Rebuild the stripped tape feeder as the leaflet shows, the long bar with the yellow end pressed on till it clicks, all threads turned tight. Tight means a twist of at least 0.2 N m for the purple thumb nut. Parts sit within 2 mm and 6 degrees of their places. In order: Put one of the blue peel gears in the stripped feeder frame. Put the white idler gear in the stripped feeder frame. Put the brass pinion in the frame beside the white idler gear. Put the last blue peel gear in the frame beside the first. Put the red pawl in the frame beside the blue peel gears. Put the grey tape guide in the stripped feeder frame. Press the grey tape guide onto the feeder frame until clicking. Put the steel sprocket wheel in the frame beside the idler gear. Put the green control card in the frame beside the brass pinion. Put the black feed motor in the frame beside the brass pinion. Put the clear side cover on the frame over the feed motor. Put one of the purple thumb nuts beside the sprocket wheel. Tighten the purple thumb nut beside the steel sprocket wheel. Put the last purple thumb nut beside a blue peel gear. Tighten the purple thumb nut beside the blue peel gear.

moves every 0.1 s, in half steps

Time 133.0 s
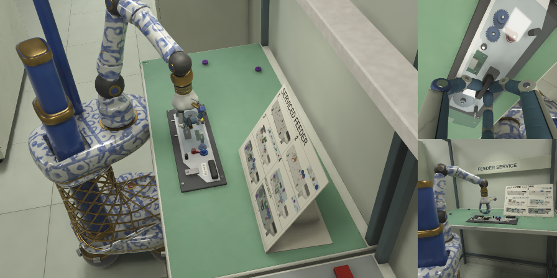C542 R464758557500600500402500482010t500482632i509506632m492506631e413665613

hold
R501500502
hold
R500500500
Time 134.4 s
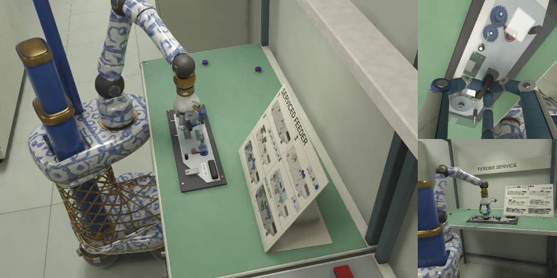C542 R464760556496600498401496484010t500482632i509506632m492506631e418667614

R500508500
R500508500
R500508500i499496499m499495499
R500508500
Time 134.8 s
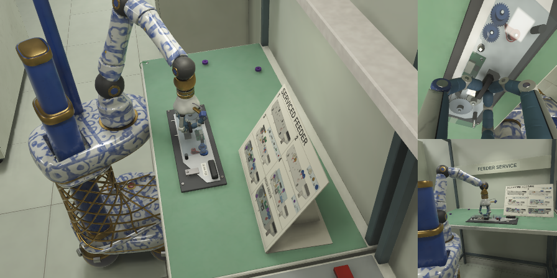C542 R464762556496600498401496484010t500482632i509506632m491506631e419667615

R500508500
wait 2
R500502500t500504497i500497499m500497499
Rt500501499i500499500m500499500
Rt500499500i501500500m499500500
Rt500499500i501501500m499501500
Rt500498500i502501500m498501500
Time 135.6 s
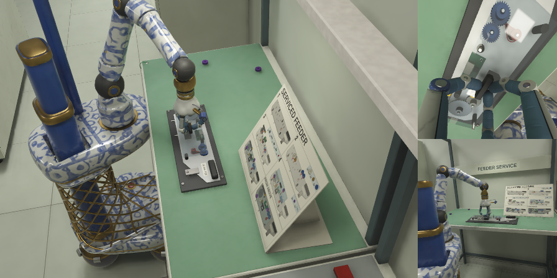C542 R464763556496600498401496484011t500481632i509507632m491507631e419667615

Rt500498500i503501500m497501500
Rt500495500i507503500m493503500
Rt500497500i508503500m493503501
Rt500499500
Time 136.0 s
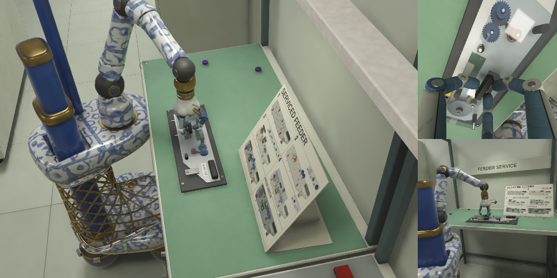C542 R464764556496600498401496484022t500477632i514509632m486509631e419667615

Rt500503500
R500498500i501501501
R500490500m499500501
R500480500
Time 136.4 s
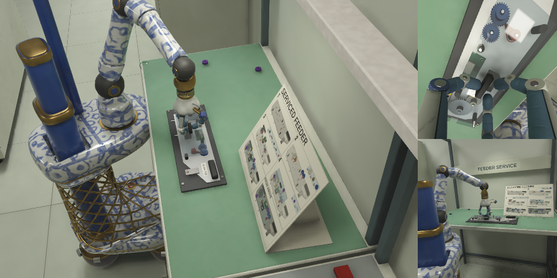C542 R464763556496600498401496484024t500479632i517511633m483510632e419667615

R500464500
R500452500
R498456501
R500466500
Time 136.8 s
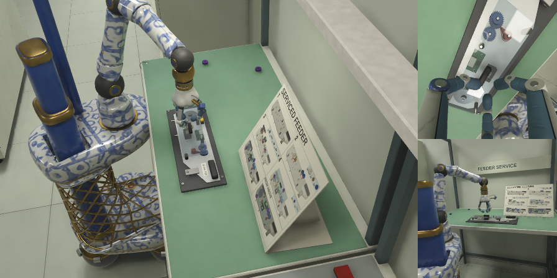C542 R464753556496600498401496484025t500480632i517511633m482510633e414665614

R500482500
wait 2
Rt500500501i501500500
Rt500493507i507503506m494504506
Rt500475515i523513515m477513515
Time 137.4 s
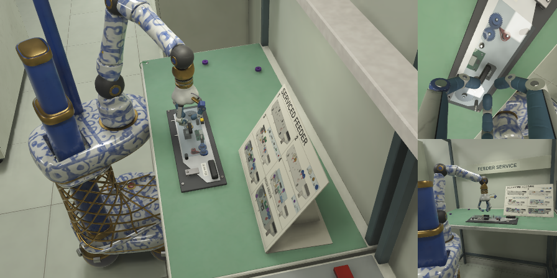C542 R464752556496600498401496484027t500478634i519511634m482511634e413665614

Rt500457515i538522515m461522515
Rt500448508i545526508m455526508
Rt500461500i534520500m466520500
Rm481511497
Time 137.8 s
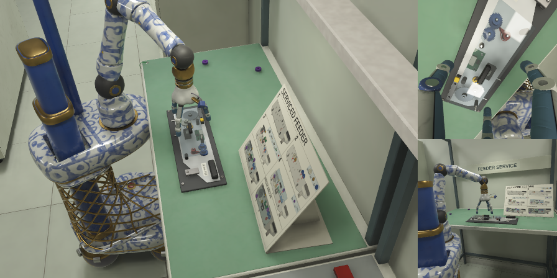C542 R464752556496600498401496484132t500425649i564537649m436537649e413665614

hold
hold
hold
R509498513500496500500t500505500i498499500m502499500
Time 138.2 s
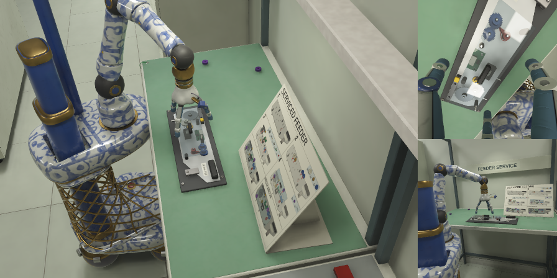C542 R464752556496600498401496484142t500418647i570541647m430541647e413665614

R519500528500490500500t500513500i493496500m507496500
R531500544502476499500i490494500m510494500
R539500556502458499500t500510500i491494500m509494500
R543500563500446500500t500506499i491495499m509495499
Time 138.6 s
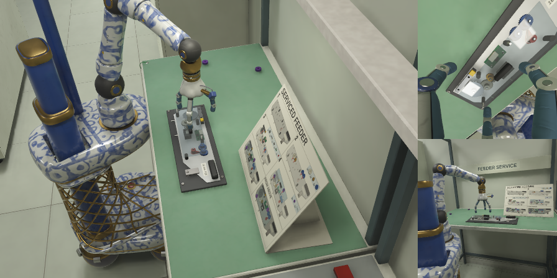C542 R470752565497600498406496466123t500431647i561535647m439535647e412665615

R544502564500438500500t500505500i491495500m509495500
R544502564502436499500t500504500i491495500m510495500
R544500564502438499500t500505500i490494500m510494500
R543500565502438499500t500507500i490494500m510494500
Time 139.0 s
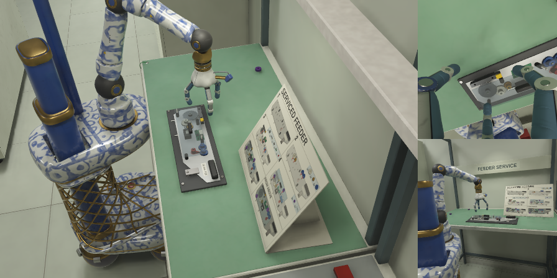C542 R481752581498600496436496423100t500438647i549528647m452528647e412665617

R543502565502438499500t500508500i490494500m510494500
R543502563502438499500t500508500i490494500m510494500
R543502563502438499500t500508500i490494500m510494500
R543502563502438499500t500508500i490494500m510494500
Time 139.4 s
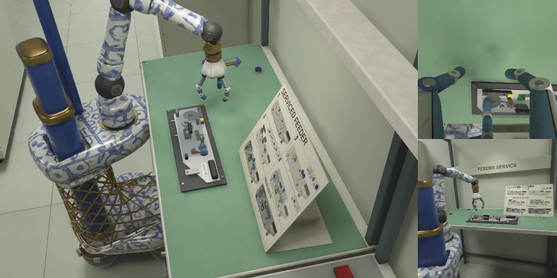C542 R491753595500600497479497402076t500448647i537522647m463521647e416667620

R543500563503438501500t500508500i489494500m510494500
R544500564503438501500t500511500i489494500m511494500
R544500564502438499500t500512500i489494500m510494500
R543500565502436499500t500512500i495497500m505497500
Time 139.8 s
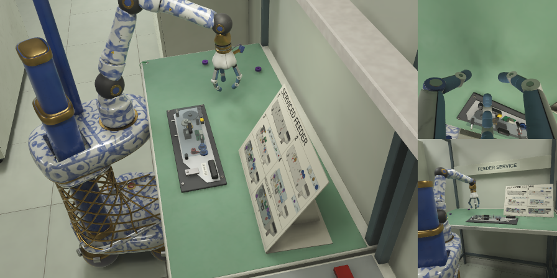C542 R500753609501600498526498403049t500461647i525515647m475515647e421670624

R543502563502436499500t500512500i496497500m504498500
R543502563502438499500t500504499i498498499m502499499
R542502564501438502500t500504498i492495497m509495497
R544502564501438502500t500502500i499500500m501499500
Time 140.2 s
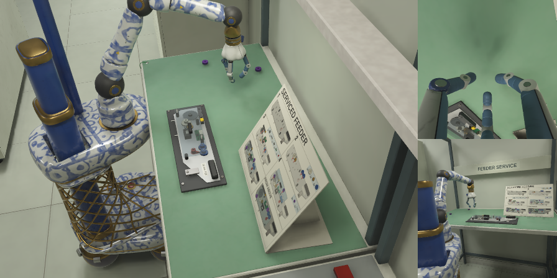C542 R510753623501600499568499427036t500469646i520511646m480512645e428674627

R544502564500436500500t500504501
R543500563502438499500
R543500565502438499500t500501500i500500499m500501500
R543504563500438500500t500502500i501500500m499501500
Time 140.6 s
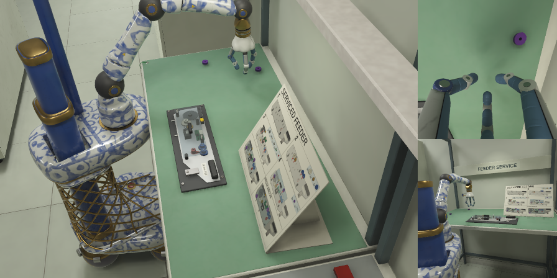C542 R519753637501600500594499466036t500472647i522513646m478513646e437680631

R543504563500438500500t500502500
R544506564500438500500m499500500
R543508563500440500500
R542514561500456500500
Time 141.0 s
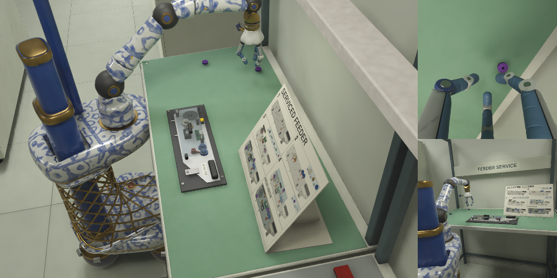C542 R529755651500600500599500510036t500474647i522513646m478513646e448691634

R537518554502474499500
R526524538502486499500
R512524518
R505514507
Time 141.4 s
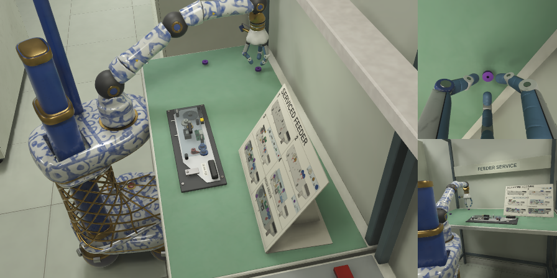C542 R534760658500600500598500519036t500474647i522513647m478513646e455702636

R501504502
R500502500
hold
hold
hold
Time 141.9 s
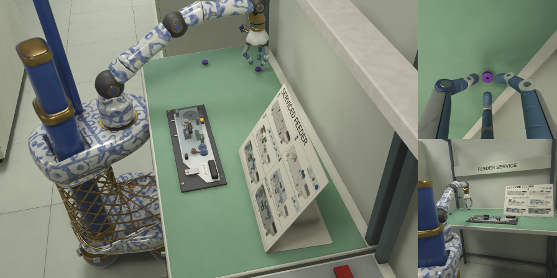C542 R534760658501600500598499519036t500474647i522513647m477513646e455702637

R503512498
R504524495
R502532496499502503500
R502530499
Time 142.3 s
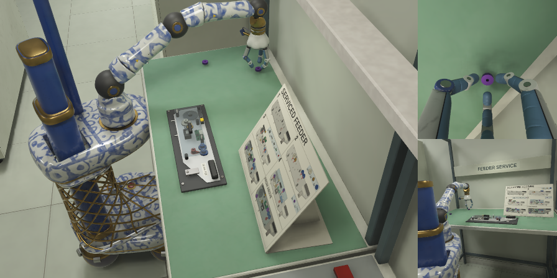C542 R534764657500600500598500518036t500474647i522513647m477513646e456703637

R502524499
R501516497t500503500i498499500m502499500
R500508500t500505500i496498500m504498500
R500504500t500505500
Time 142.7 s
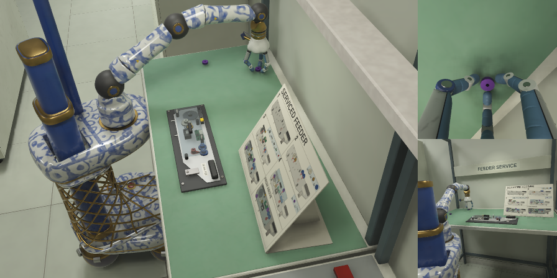C542 R534768657499600500598501518032t500476647i521512647m479512646e456704637

Rt500505500i496498500m504498500
Rt500504500i496498500m504498500
Rt500501500i499499500m501499500
Rt500506498i493496497m507496497
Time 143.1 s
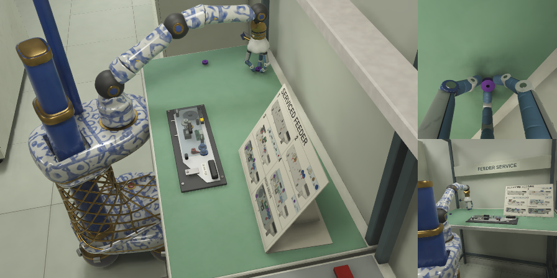C542 R534769657499600500598501518024t500481647i518510647m482510647e456704637

R500498500t500511495i486492493m513492493
R500490500t500516492i481489489m519489489
R500480500t500514493i482490490m518490490
R500462500i483491490
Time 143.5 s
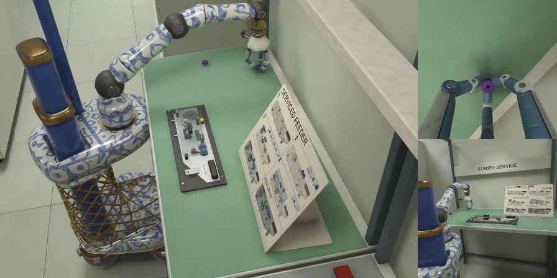C542 R534767657500600500598500518020t500483646i516508646m484510646e456704637

R500446500
R500432500
R498430501
R498444501
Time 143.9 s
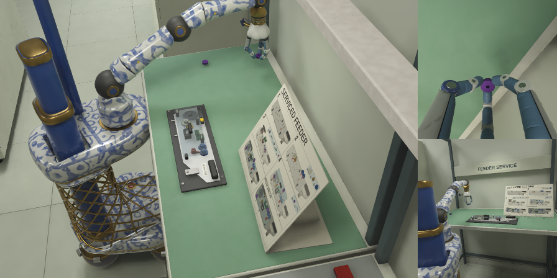C542 R534751657500600500598500518020t500483646i516508646m484510646e458706635

R500462500
R499482498
hold
hold
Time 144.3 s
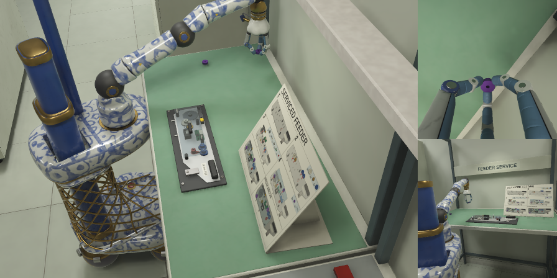C542 R534748657500600500598500518020t500483646i516508646m484510646e461711634

hold
R500500500i483492491m517489490
hold
B499503500
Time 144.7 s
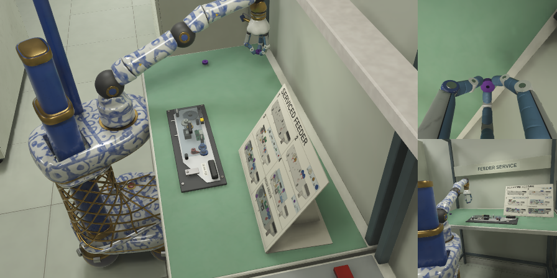C542 R534748657499600500598501518020t500483646i515509646m483509646e461711634

B495511500
B489522500
B485530500
B484532500
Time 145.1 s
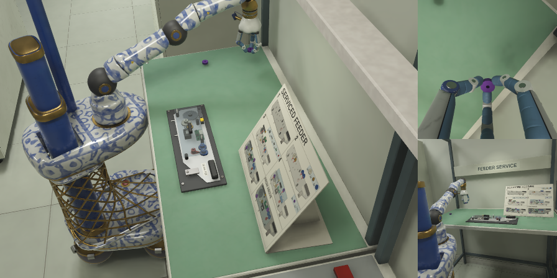C542 R524748663499600500598501518020t500483646i515509646m483509646e453711638

B486529500
B489521500
B494511500
hold
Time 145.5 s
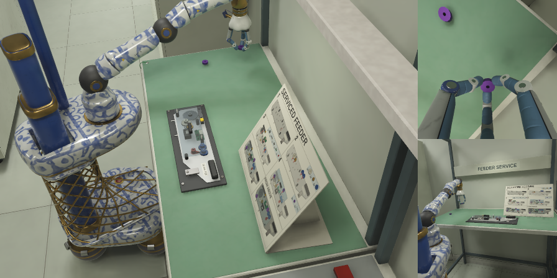C542 R517748667500600500598500518020t500483646i515509646m483509646e444711644

hold
hold
hold
hold
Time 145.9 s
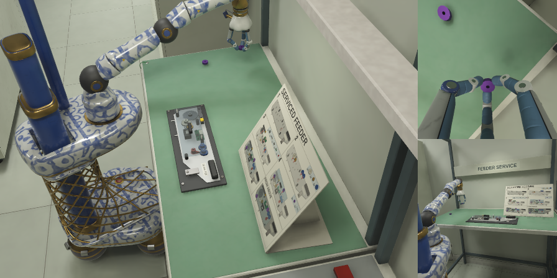C542 R517748667499600500598501518020t500483646i515509646m483509646e444711643

R492498488500498500500
R481498472500494500500
R463496453500482500500i483493491m518490490
R450498435500468500500
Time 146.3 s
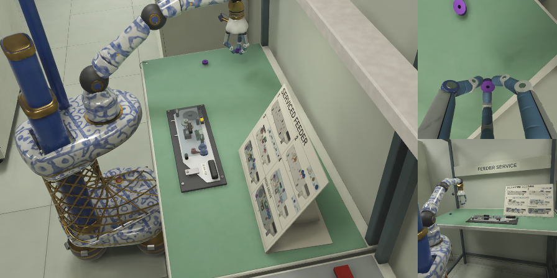C542 R512748660499600500596500528020t500483646i515509646m483509646e435696643

R435496416500456500500
R425496406500446500500
R422498401498442501500
R421500399497442502500
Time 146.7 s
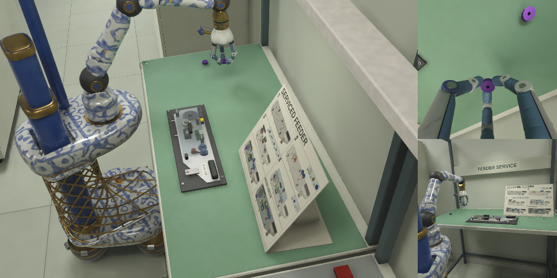C542 R498747642501600501581499559020t500483646i515509646m483509646e417676633

R421500399497440502500
R422498398498440501500
R422498398499442503500
R420498398498442504500
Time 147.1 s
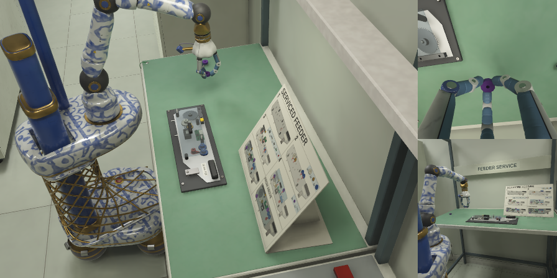C542 R479747618501600500542499591020t500483646i515509646m483509646e401667622

R421498399498440504500
R422500398499440503500
R423504400498442501500m519490489
R426506403498446501500
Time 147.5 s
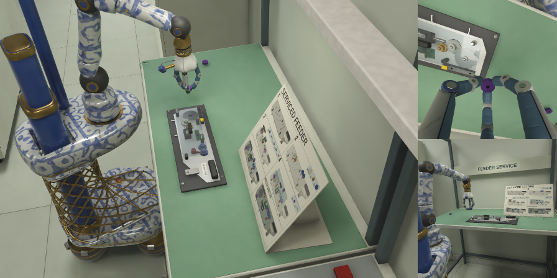C542 R464747599501600500504499600020t500483646i515509646m483509646e387663616

R435514416499458503500
R448522431498474504500
R469526458497488502500
R488526482498496501500
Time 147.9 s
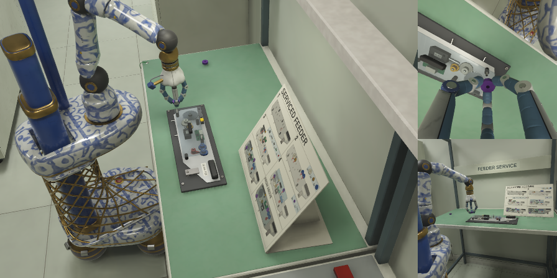C542 R452752584500600500481500598020t500483646i515509646m483509646e382662614

R497518495
hold
R500500500
hold
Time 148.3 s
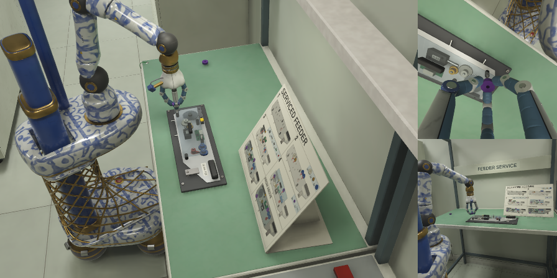C542 R452754584500600500481500598020t500483646i515509646m483509646e383662614

hold
R500500500
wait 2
R500502500
R500508500
R499510498502500499500
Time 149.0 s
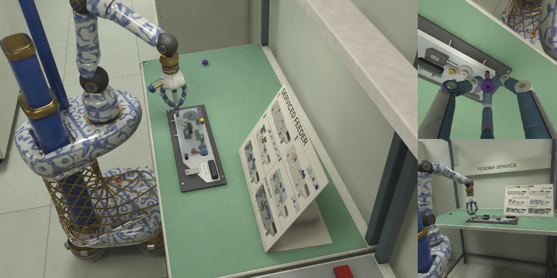C542 R452755584500600500481500598020t500483646i515509646m483509646e383662614

R499510498
R499510498
R502508499
R502506499
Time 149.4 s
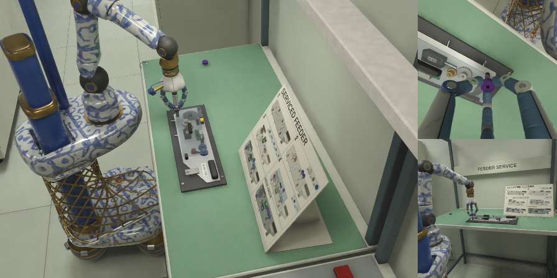C542 R452757583500600501481499598020t500483646i515509646m483509646e384662614

R500508500
R500510500
R500510500
R500510500
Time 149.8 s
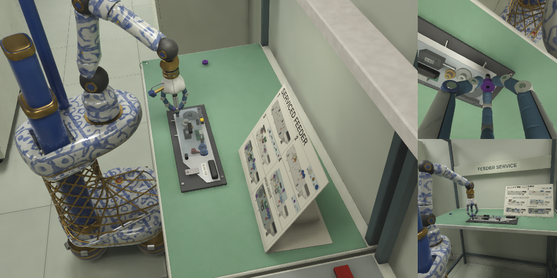C542 R452759583500600501481499598020t500483646i515509646m484509646e385662614

hold
Rt499512494i484492491m519491489
hold
hold
R500500500
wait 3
R498502501500546500500t499511495i485493492m518491490
